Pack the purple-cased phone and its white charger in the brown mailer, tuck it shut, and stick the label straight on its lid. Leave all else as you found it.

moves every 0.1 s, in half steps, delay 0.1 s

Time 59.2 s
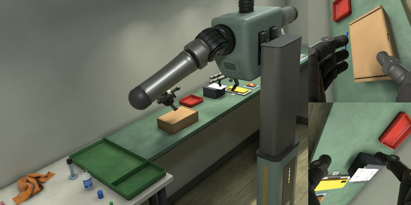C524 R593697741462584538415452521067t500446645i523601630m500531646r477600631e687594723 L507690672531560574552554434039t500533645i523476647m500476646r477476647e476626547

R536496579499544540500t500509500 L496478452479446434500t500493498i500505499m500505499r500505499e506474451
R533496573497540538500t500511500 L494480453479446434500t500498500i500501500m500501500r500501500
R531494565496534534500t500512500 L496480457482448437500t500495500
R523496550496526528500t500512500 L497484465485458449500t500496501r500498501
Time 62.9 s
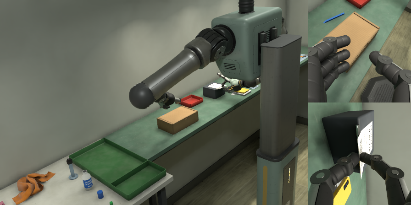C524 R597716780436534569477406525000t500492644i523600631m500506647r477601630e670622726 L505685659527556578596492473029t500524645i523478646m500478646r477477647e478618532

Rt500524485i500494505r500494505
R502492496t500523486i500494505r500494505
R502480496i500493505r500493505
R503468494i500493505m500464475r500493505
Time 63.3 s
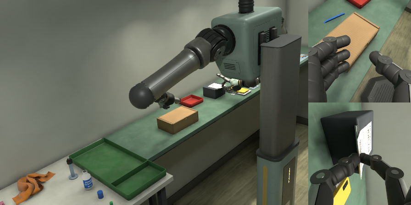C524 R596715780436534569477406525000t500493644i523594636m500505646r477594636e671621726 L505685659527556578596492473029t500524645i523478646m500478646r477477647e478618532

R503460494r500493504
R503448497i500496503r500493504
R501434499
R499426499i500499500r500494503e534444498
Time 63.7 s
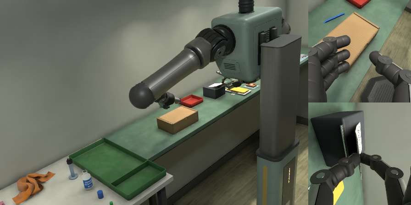C524 R597706780436534569477406525000t500494643i523588641m500505646r477586641e677613726 L505685659527556578596492473029t500524645i523478646m500478646r477477647e478618532

R496422496500496500500i500501499r500494503
R484430483500486500500
R462446459501472499500r500496502
R441464440500460497500
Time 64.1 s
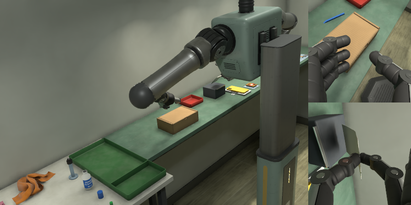C524 R594691777431535564474406523000t500494643i523584643m500505646r477580644e684602724 L505685659527556578596492473029t500524645i523478646m500478646r477477647e478618532

R430486429499452496500
R426498427500448497500
R423500427499448499500
R424500428497448497500 L496502504
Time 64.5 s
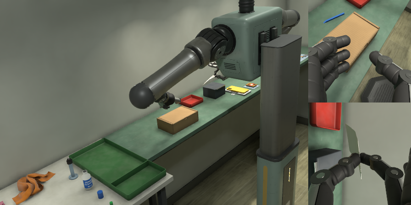C524 R578688762414537536465407512000t500494643i523584643m500505646r477579645e684601725 L505685659527556578596492473029t500524645i523478646m500478646r477477647e478618532

R426498427499448496500e465506522 L491510514
R426500427500448497500e457506527 L485516522
R422498428500448497500e445512529 L481520529
R420500427499448496500e437508532 L481520529
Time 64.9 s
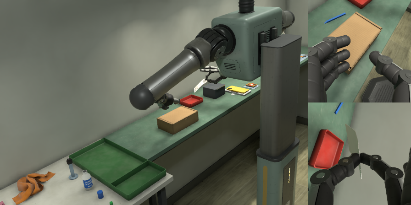C524 R561688745408539501461408497000t500494643i523584643m500505646r477578645e675603730 L503687663527556578596491473029t500524645i523478646m500478646r477477647e478622536

R424500428499450496500 L485516522
R424498428499450496500 L491510514
R422498425499448496500
R422498428500450497500
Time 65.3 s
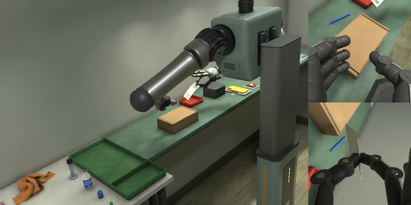C524 R544688729415541466462409483000t500494643i523584643m500505646r477578645e657605737 L500691668527556578596491473029t500524645i523478646m500478646r477477647e478625540

R422498428502450496500e379502523
R433496437502456496500e383496516
R449498452500468497500e408498507
R473500471499482499500
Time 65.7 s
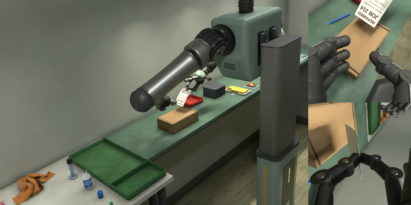C524 R530688715431543442467410471000t500494643i523584643m500505646r477578645e639605740 L500691668527556578596492473029t500524645i523478646m500478646r477477647e478625540

R490498487500492500500
hold
hold
hold
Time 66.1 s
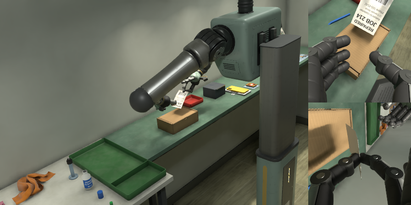C524 R526688711437544436470410469000t500494643i523584643m500505646r477578645e632605740 L500691667527556578596492473029t500524645i523478646m500478646r477477647e478625539

hold
L500500500
R503500500 L500498500
L500498500
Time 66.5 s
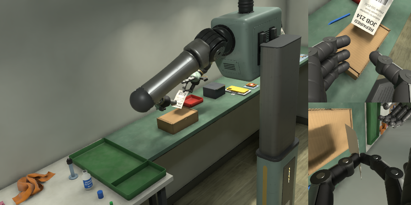C524 R526689711437544436469410469000t500494643i523584643m500505646r477578645e632605740 L500691668527556578596492473029t500524645i523478646m500478646r477477647e478625539

R503498500
hold
hold
R489512483497502503500
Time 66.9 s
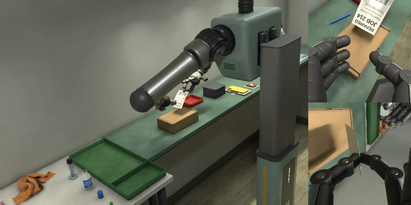C524 R526689712437544436469410469000t500494643i523584643m500505646r477578645e632605740 L499691668527556578596492473029t500524645i523478646m500478646r477477647e478625540

R478526465494506505500
R472534455493508507500
R470534457493510510500 L504500502
R479536463494508508500 L510510513500502500500
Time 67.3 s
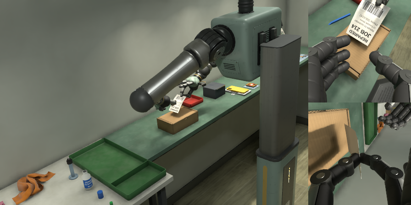C524 R520695704431537437473407475000t500494643i523584643m500505646r477578645e629615737 L499691668527556578596492473029t500524645i523478646m500478646r477477647e478625540

R488534476497506506500 L515524527500504500500
R495530489500502500500 L517530539500506500500
R501526499503500497500 L517532542
R508522506507500493500 L518534543500504500500
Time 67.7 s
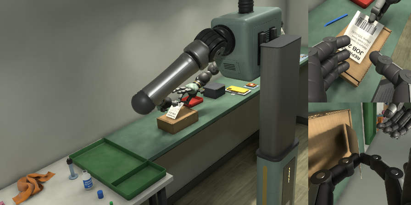C524 R518702701430536439473407476000t500494643i523584643m500505646r477578645e626621735 L502697676530556577595491469029t500524645i523478646m500478646r477477647e479632548

R513520507510500488500 L520536542500506500500
R510518507515500483500 L520534539
R511518506518500481500 L517532533499504501500e506522547
R510514505520500478500 L513530523e506516538
